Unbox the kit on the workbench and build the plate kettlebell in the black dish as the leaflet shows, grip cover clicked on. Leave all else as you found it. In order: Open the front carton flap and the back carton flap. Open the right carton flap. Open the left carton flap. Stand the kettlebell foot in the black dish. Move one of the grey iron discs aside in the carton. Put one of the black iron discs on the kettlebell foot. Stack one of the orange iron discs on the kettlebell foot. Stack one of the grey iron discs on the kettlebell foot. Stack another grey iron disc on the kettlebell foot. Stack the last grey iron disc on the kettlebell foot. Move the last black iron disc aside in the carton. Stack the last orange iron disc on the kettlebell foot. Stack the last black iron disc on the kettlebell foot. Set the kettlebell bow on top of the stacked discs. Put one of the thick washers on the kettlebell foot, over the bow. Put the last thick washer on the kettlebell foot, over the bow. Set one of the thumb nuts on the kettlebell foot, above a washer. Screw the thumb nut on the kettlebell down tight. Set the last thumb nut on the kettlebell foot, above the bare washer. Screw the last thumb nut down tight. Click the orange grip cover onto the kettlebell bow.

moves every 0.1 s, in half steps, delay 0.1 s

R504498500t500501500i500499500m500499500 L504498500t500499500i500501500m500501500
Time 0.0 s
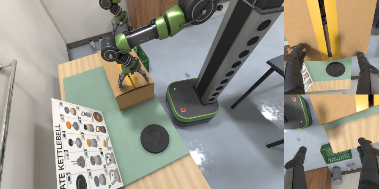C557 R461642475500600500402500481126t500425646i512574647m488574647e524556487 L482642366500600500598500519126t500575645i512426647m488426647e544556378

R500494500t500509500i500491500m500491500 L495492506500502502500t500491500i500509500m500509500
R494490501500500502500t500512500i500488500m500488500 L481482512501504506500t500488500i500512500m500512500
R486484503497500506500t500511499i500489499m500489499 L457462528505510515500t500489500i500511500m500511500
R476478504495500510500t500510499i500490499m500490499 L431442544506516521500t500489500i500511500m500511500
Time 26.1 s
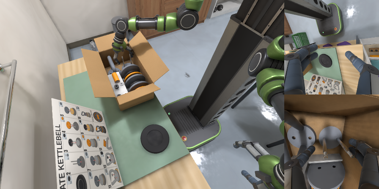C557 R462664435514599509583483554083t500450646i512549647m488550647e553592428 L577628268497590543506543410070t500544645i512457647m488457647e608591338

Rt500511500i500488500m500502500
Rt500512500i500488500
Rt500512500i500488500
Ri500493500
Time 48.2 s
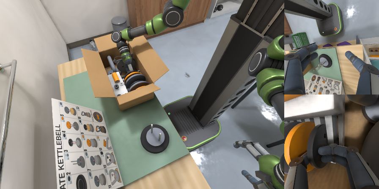C557 R473673409514594469462534586003t500464648i512483616m488484620e535589430 L578628268497590543506543410070t500544645i512457647m488457647e608591338

Ri500489496m500490492
Rm500489488
Rm500489485
hold
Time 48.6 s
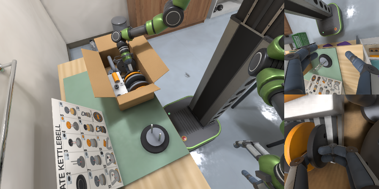C557 R472673409513594469463534586003t500463649i512483617m488484621e535589430 L578628268497590543506543410070t500544645i512457647m488457647e608591338

R504506498
hold
hold
R504474498
R504438498
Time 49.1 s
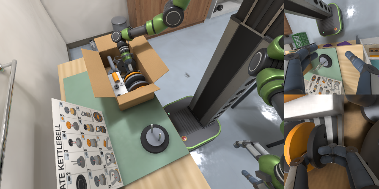C557 R472673409513594469463534586002t500463649i512483617m488483617e535589430 L578628268497590543506543410070t500544645i512457647m488457647e608591338

R502402498502498500500
R502376496506496505500
R505372494519496512500
R505376492530496519500
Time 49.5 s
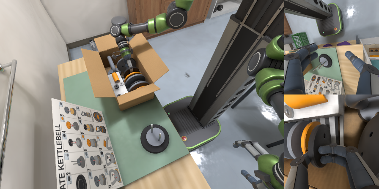C557 R472662409513595472462531587003t500463649i512483619m488483617e541590429 L577627269498591542506543410070t500544645i512457647m488457647e608591339

R503378494540498524500
R503386494541498528500
R503396488541494530500
R508410481539490530500
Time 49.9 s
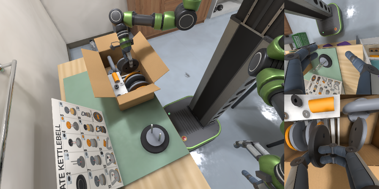C557 R472643408501600492458508590003t500462650i512482620m488482617e551592427 L578628268497590543506543410070t500544645i512457647m488457647e608591339

R509422469535484530500
R512432461533478529500
R513442451531474527500
R515450447530470527500
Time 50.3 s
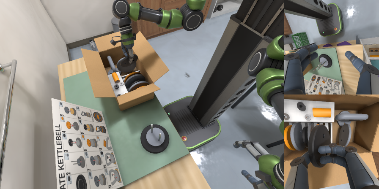C557 R473630405483598513452481586003t500462650i512482620m488482616e557592426 L577628268497590543506543410070t500544645i512457647m488457647e608591339

R516454443530470525500
R518458441528468525500
R518460439528468525500
R520462436526466525500
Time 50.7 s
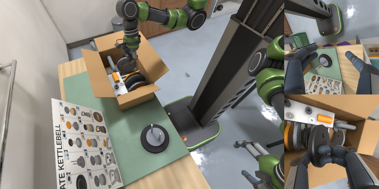C557 R474623396466590526443459571003t500461650i512482620m488482616e559592427 L577628268497590543506543410070t500544645i512457647m488457647e608591339

R523466432524464522500
R527470428524464522500
R532476423522462520500
R534480419520462520500
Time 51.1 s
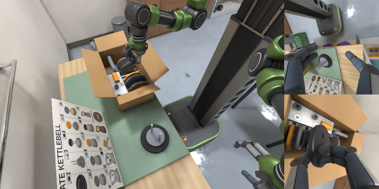C557 R477618385449580530438441551004t500461650i512482620m488481616e559592427 L578628268497590543506543410070t500544645i512457647m488457647e608591339

R537486413516460520500
R541490410514460521500
R543496406510458523500
R546498404508458525500
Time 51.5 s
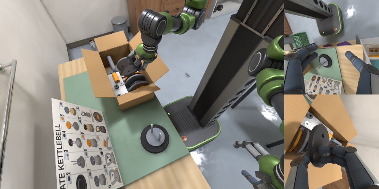C557 R482616371434570525436429530004t500461650i512482620m488481616e559592426 L578628268497590543506543410070t500544645i512457647m488457647e608591339

R548502404506456525500
R548502404504456524500
R548504404504456524500i500501497m500501502
R545506406503456526500i500503496m500503503
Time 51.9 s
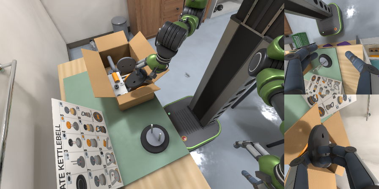C557 R489616355420559510442419512004t500460650i512481620m488481616e559592426 L578628268497590543506543410070t500544645i512457647m488457647e608591339

R545510408501456526500i500504497m500504505
R545514410499456526500i500501495
R547518414497454526500i500496492m500497502
R546524418495454526500i500491491m500492499
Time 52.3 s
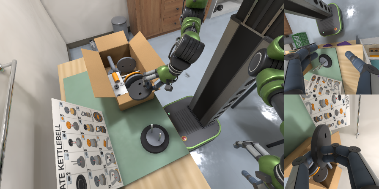C557 R495618339412546491454411498003t500467650i512487619m488487620e559592425 L578628268497590543506543410070t500544645i512457647m488457647e608591339

R546530424494454523500i500489493m500489495
R545534426492456523500i500496501m500495495
R545536428490456523500i500495502m500494491
R545540430490456523500i500494502m500493489
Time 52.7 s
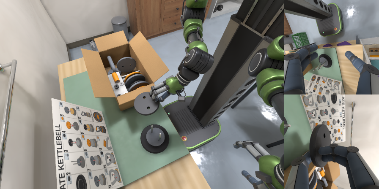C557 R503623324412534467468406490003t500464650i512484616m488485622e559592426 L578628268497590543506543410070t500544645i512457647m488457647e608591339

R541554434490456521500i500492500m500492487
R536568437492460519500i500491499m500491486
R529580453493468513500i500490496m500490487
R519580468495476508500i500491494m500491491
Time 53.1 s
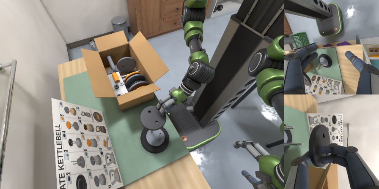C557 R509631312419521445482402489003t500462650i512483619m488482614e559592426 L578628268497590543506543410070t500544645i512457647m488457647e608591339

R512558485
R505530494
Ri500502497m500503508
Ri500504497m500505510
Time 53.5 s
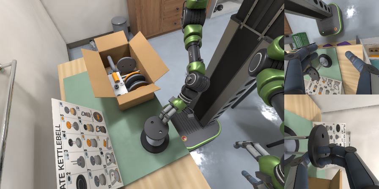C557 R512642307424517437487401489004t500460650i512481619m488480612e559592424 L578628268497590543506543410070t500544645i512457647m488457647e608591338

R500496504i500505497m500507511
R500496504500500500500i500501495m500504508
Ri500496495m500498502
Rt500522496i500490494m500491494
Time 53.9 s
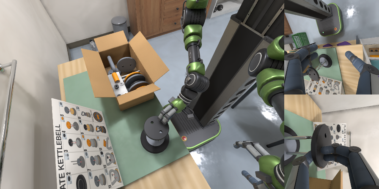C557 R512642307425517437486402489004t500468649i512488618m488489624e559592424 L578628268497590543506543410070t500544645i512457647m488457647e608591339

R502504504500498498500
R499516508504496496500i500495500
R499528510505494494500i500493499m500493494
R499530508i500490498m500494495
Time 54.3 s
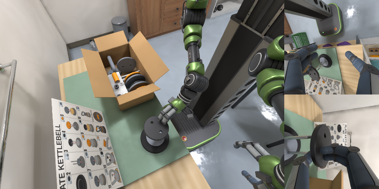C557 R512644308425519436485402488003t500466650i512486618m488487625e559592424 L578628268497590543506543410070t500544645i512457647m488457647e608591338

R501526506
R502522504i500489497m500496497
R502530502500500500500i500489494
R502544502i500489491
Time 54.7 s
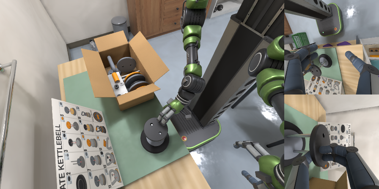C557 R512649308427521435484402486004t500463651i512484620m488485624e559592423 L578628268497590543506543410070t500544645i512457647m488457647e608591338

R502558502
R502570504
R502574502
R502574504
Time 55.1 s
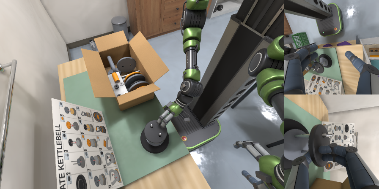C557 R512658308427521435484402486005t500462651i512483621m488485623e558592419 L578628268497590543506543410070t500544645i512457647m488457647e608591339

R502564502
R504552502
R504534502
R504518502
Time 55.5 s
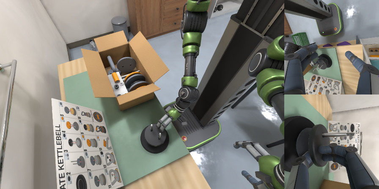C557 R511670308427521435484402486005t500462651i512483621m488485623e557591412 L578628268497590543506543410070t500544645i512457647m488457647e608591339

hold
R502500504
hold
hold
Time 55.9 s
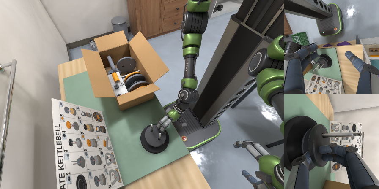C557 R512672308427522435483402486004t500462651i512483621m488485623e557590410 L578628268497590543506543410070t500544645i512457647m488457647e608591339

R509504511500500502500t500521497i500499497m500498498
R518504520t500507499i500499499m500499499
R535504534t500499500i500499500m500501500
R551502549t500496499i500499500m500501500
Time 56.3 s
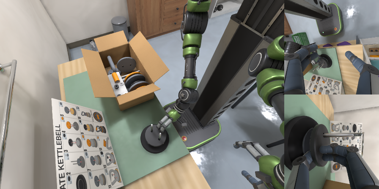C557 R512672308427522435484402485005t500464651i512485621m488486624e557591410 L578628268497590543506543410070t500544645i512457647m488457647e608591338

R566490563t500495499i500501499m500502500
R570472569t500494498i500502499m500502500
R560430560502502498500t500498498i500535525m500533523
R546394547505506494500t500517494i500541524m500541522
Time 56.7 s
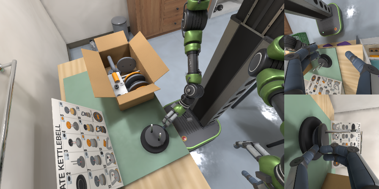C557 R521671317427522435484402485013t500457650i512486622m488488624e559592420 L578628268497590543506543410070t500544645i512457647m488457647e608591339

R527370533510514485500t500506496i500541517m500539515
R512362523514522477500t500499498i500528505m500527504
R500362518519528470500m500515501
R494368520519532468500i500508500
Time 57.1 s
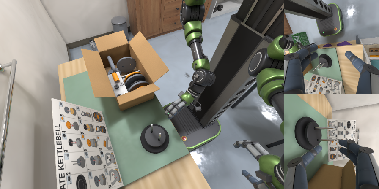C557 R527653323425530441476404482048t500465645i512530646m488530647e559592434 L578628268497590543506543410070t500544645i512457647m488457647e608591338

R485382527517534468500
R476400536515538469500
R463420549511542471500
R454440560507544473500
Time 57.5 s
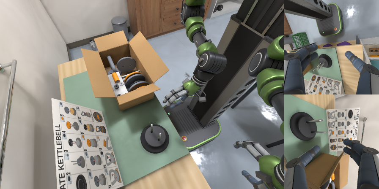C557 R525634327423549459456413479059t500461646i512538646m488538647e559592433 L578628268497590543506543410070t500544645i512457647m488457647e608591338

R447458569503546474500
R442470577500546478500
R440478581500546478500
R438480582500546480500
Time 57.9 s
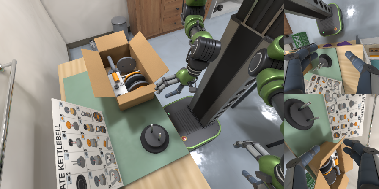C557 R517626338424562479439421490059t500461646i512538646m488538647e560592432 L578628268497590543506543410070t500544645i512457647m488457647e608591338

R438482582500548478500
R438482582500548480500
R438484582498548480500
R438484580498546480500
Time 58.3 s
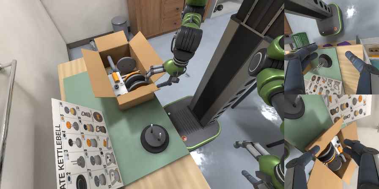C557 R506623352429571499429430508059t500461646i512538646m488538647e561592433 L578628268497590543506543410070t500544645i512457647m488457647e608591338

R438484580498546480500
R440486581496546480500
R442490579492546479500
R446496575488544481500
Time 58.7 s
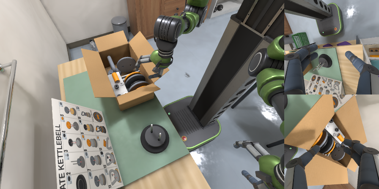C557 R496621365440579514426439528059t500461646i512538646m488538647e562592430 L578628268497590543506543410070t500544645i512457647m488457647e608591338

R451502570484544482500
R457506566482542480500
R462512563480540478500
R464516559478538476500
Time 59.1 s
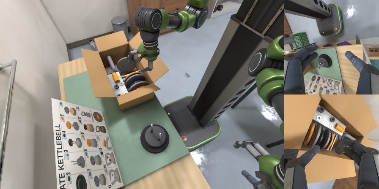C557 R488621377455587521429451551059t500461646i512538646m488538647e561592429 L578628268497590543506543410070t500544645i512457647m488457647e608591338

R468522555476536476500
R473526552474534473500
R477530548473532471500
R480532544473532471500
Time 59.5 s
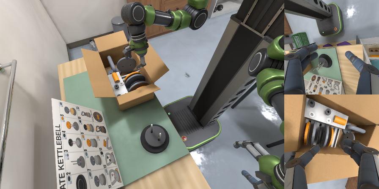C557 R483625386472595517436469570059t500461646i512538646m488538647e560592427 L578628268497590543506543410070t500544645i512457647m488457647e608591338

R480534542471530471500
R482536542471528471500
R482538542469528471500
R484542543469526471500
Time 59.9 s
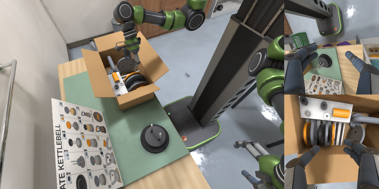C557 R480631392491599504446492584059t500461646i512538646m488538647e557592426 L578628268497590543506543410070t500544645i512457647m488457647e608591338

R484558541467522473500
R486574539462518474500
R487586533462512478500
R491588527466506483500
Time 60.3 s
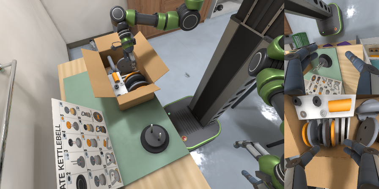C557 R477639398506599485458516589059t500461646i512538646m488538647e552592426 L578628268497590543506543410070t500544645i512457647m488457647e608591338

R494564518475502490500
hold
hold
hold
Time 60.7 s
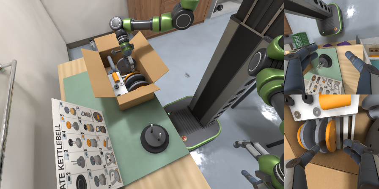C557 R475651401514594469463534586059t500461646i512538646m488538647e546591428 L577628268497590543506543410070t500544645i512457647m488457647e608591338

hold
Ri500492500m500492500
Ri500488502m500487502
Ri500478495m500477495
